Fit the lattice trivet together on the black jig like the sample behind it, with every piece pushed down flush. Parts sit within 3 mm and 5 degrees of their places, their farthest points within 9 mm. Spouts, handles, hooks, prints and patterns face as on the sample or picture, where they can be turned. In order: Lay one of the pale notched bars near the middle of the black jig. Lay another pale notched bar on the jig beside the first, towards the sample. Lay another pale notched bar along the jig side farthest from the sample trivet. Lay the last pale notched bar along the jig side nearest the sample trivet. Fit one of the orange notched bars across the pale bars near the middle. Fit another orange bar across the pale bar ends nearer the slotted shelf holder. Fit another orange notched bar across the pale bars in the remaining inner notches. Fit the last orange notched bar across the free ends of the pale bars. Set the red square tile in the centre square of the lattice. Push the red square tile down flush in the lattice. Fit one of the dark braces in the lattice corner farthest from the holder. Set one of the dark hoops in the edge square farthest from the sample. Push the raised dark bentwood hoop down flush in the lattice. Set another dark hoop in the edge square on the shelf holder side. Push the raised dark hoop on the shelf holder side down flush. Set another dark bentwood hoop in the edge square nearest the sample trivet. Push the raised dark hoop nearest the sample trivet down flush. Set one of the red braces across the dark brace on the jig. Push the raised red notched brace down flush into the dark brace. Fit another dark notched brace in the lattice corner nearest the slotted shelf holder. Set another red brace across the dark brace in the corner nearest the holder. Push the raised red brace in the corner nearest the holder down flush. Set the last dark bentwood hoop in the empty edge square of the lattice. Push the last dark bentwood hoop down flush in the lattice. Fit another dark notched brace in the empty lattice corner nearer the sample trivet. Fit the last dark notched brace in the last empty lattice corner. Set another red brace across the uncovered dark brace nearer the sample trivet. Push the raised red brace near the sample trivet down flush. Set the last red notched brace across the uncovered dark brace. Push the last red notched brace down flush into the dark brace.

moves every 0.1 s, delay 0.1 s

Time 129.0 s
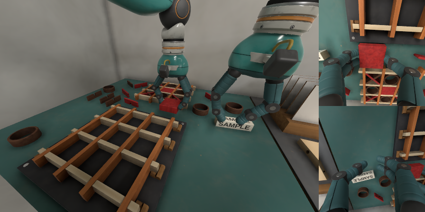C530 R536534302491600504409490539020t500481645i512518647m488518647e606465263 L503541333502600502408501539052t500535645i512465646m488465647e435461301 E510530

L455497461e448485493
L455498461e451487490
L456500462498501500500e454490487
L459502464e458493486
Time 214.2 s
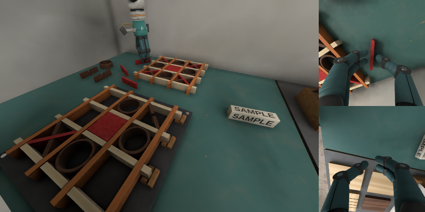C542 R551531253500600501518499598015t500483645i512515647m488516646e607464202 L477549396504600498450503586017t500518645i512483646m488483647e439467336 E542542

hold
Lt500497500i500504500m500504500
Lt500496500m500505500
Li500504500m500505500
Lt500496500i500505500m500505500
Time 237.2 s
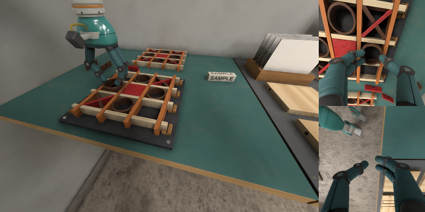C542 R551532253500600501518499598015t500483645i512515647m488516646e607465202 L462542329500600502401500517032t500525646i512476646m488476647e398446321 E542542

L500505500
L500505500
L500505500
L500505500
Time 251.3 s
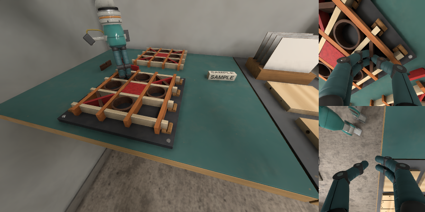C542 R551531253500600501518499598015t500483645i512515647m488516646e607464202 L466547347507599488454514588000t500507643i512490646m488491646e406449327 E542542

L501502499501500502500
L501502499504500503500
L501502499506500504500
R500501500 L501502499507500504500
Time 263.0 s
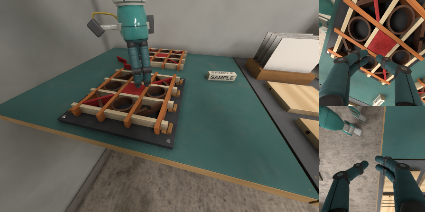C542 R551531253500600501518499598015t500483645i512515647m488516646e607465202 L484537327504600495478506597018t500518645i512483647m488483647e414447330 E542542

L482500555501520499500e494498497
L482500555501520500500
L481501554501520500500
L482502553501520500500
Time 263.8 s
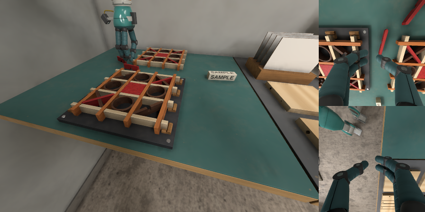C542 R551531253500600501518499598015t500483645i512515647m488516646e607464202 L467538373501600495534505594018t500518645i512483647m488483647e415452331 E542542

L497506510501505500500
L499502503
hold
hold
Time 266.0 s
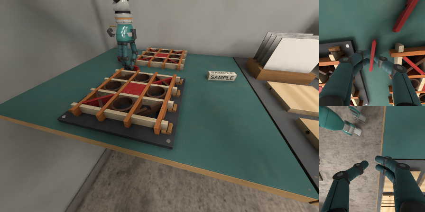C542 R551531253500600501518499598015t500483645i512515647m488516646e607465202 L466549377500600497540503592004t500512647i512491648m488490647e418456333 E542542

Lt500470480i500524486m500523487
Lt500468478i500526485m500525486
Lt500469480i500527485m500525486
Li500527484
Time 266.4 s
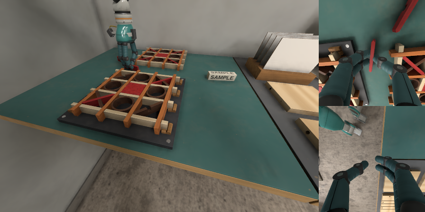C542 R551531253500600501518499598015t500483645i512515647m488516646e607465202 L466549377500600497540503592001t500509644i512492647m488490646e418456333 E542542

hold
hold
L500491500
L500481498500502500500
L501474489500508501500
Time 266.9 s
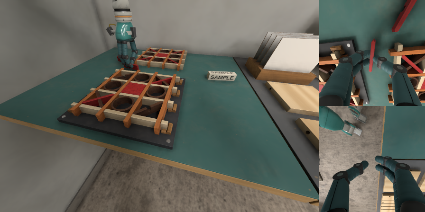C542 R551531253500600501518499598015t500483645i512515647m488516646e607465202 L466545376500600497541503591001t500509644i512492647m488490646e417454332 E542542

L501474476499515501500
L501480463498521501500
L500490454497524502500
L500497452497524502500
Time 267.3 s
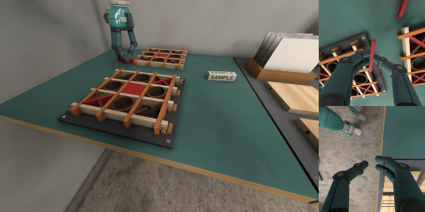C542 R551531253499600501518499598015t500483645i512515647m488516646e607465202 L466537361496600495565506575001t500509644i512492647m488490646e410449329 E542542

L501501456498522502500e492493495
L501505467498517501500e498496498
L501508481498510500500
L500507492499505501500
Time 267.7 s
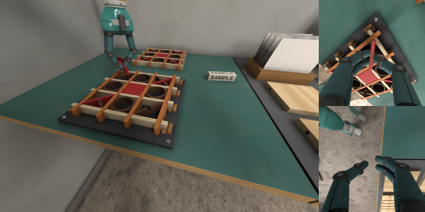C542 R551531253499600501518499598015t500483645i512515647m488516646e607465202 L467539347493600494582509556001t500509644i512492647m488490646e408448327 E542542

hold
L500500500
hold
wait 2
L500501501
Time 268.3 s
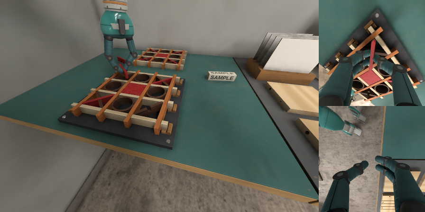C542 R551531253500600501518499598015t500483645i512515647m488516646e607465202 L467540346492600494583509555001t500509644i512492647m488490646e408448328 E542542

L499502501499499499500
hold
L500501500
L501501500
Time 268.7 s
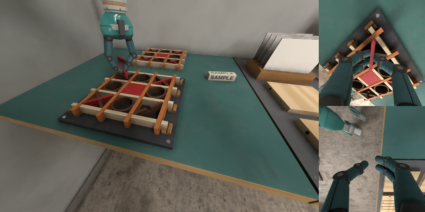C542 R551531253500600501518499598015t500483645i512515647m488516646e607465202 L466540346493600493583509555001t500509644i512492647m488490646e408448328 E542542

Lt500471481m500526485
hold
hold
L500501500500501501500
L500502500500501502500
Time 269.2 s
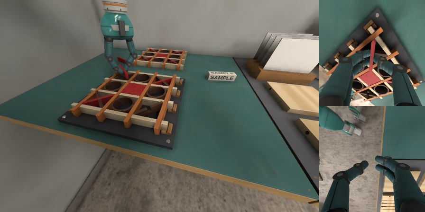C542 R551531253500600501518499598015t500483645i512515647m488516646e607465202 L467540346493600494583509555001t500509644i512492647m488491646e409448328 E542542

L500502500
L500503500
L500504500
L500505500
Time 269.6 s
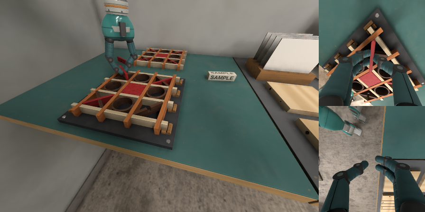C542 R551531253500600501518499598015t500483645i512515647m488516646e607465202 L466542346492599494583511555001t500509644i512492647m488491646e410449328 E542542

L500505500
L500506500
L499506500
hold
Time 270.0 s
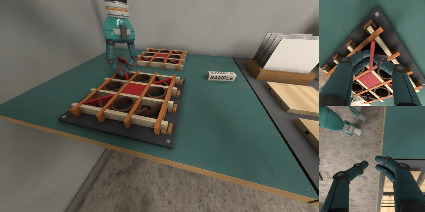C542 R551531253499600501518499598015t500483645i512515647m488516646e607465202 L467543346491599494583511555001t500509644i512491646m488491646e410449329 E542542

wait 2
Lt500484493i500515494m500514494
L500501500t500499500i500501500m500501500
Lt500502500i500499500m500499500
L499501500t500503500i500498500m500498500
L499498500t500504499i500497499m500497499
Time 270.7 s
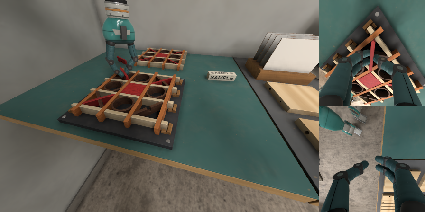C542 R551531253499600501518499598015t500483645i512515647m488516646e607465202 L467543346492599494583511555005t500511645i512489647m488489647e410449329 E542542

L500494500t500503500
L500489501
L501489501i500497500m500498500
L504493503504500495500t500501500
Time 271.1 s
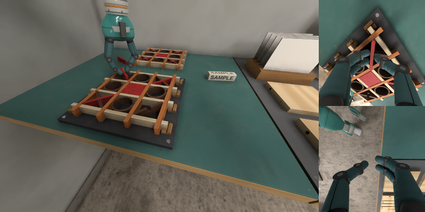C542 R551531253500600501518499598015t500483645i512515647m488516646e607465202 L466540346492599494583510555010t500514644i512487646m488486646e409448328 E542542

L508498505507500490500t500502501
L505500504505500492500
L502501502
hold
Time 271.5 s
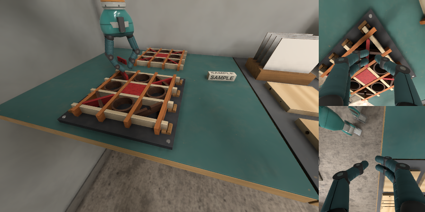C542 R551531253500600501518499598015t500483645i512515647m488516646e607465202 L469539348501600501584498555014t500516645i512485646m488485646e405447326 E542542

L500501500
hold
hold
L500501500
L501503499
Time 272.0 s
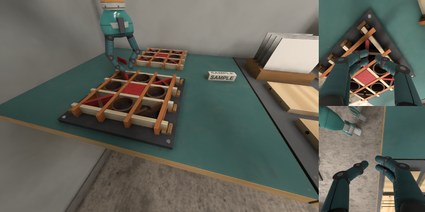C542 R551531253500600501518499598015t500483645i512515647m488516646e607465202 L469539348501600501584498555014t500516645i512485647m488485646e405448326 E542542

L501504499
L500505499
L500507499
L500508500
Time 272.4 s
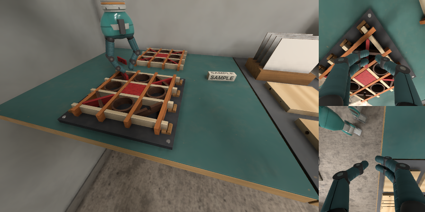C542 R551531253500600501518499598015t500483645i512515647m488516646e607465202 L469540348501600501584499555013t500516645i512486645m488486646e406448327 E542542

L500508500499499500500i500498502m500499501
L500507500i500497502
L500508500m500498502
L500509500
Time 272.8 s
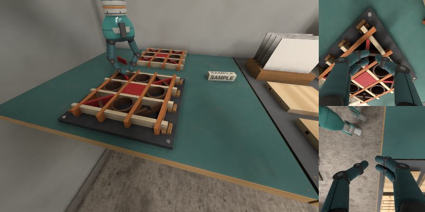C542 R551531253499600501518499598015t500483645i512515647m488516646e607465202 L469542348501600500583499555013t500516645i512486646m488486646e407449327 E542542

L500509500i500497502
L500507500i500497502
hold
hold
L499492501t500503500i500495501m500497500
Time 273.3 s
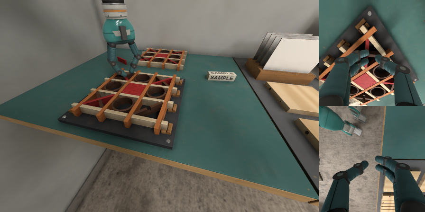C542 R551531253499600501518499598015t500483645i512515647m488516646e607465202 L469543348501600500583499556014t500516645i512485647m488485647e407449327 E542542

L499480502500497500500i500494501m500496500
L498478509501483500500i500498500m500498500
L494486515500469500500i500501499e497493497
L493493519500463500500m500501500e500496499
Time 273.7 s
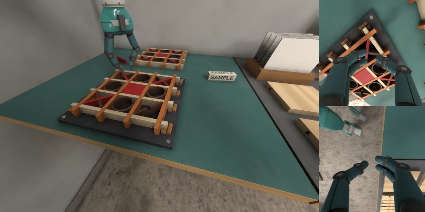C542 R551531253500600501518499598015t500483645i512515647m488516646e607465202 L468536350501600501572499569020t500519645i512481648m488482647e405446326 E542542

L493496521500462500500t500499500e501498500
L492498521500462500500
L492500521500461500500
L492501521500461500500
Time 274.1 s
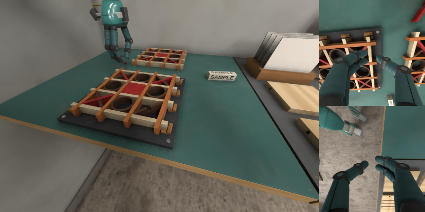C542 R551531253500600501518499598015t500483645i512515647m488516646e607464202 L465534359501600501522499597018t500518645i512482647m488483647e405446326 E542542

L492501521500461500500
L492502521500461500500
L492502521500461500500
L493502521500462500500
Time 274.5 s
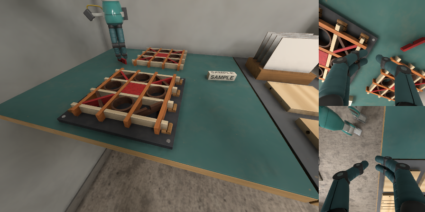C542 R551531253500600501518499598015t500483645i512515647m488516646e607464202 L461535369502600501464500593018t500518645i512482647m488483647e406447327 E542542

L493502521501462500500e507499503
L492502521501461500500
L492501521500461500500
L491503521500461500500
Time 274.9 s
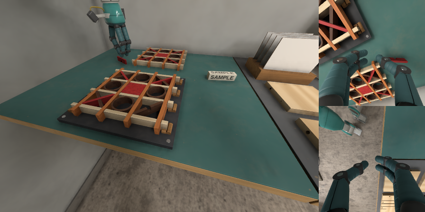C542 R551531253500600501518499598015t500483645i512515647m488516646e607464202 L457535378502600502418500557018t500518645i512482647m488483647e409448328 E542542

L492503521500461500500
L493502521500462500500
L492502521501461500500
L492503520501461500500e512503505
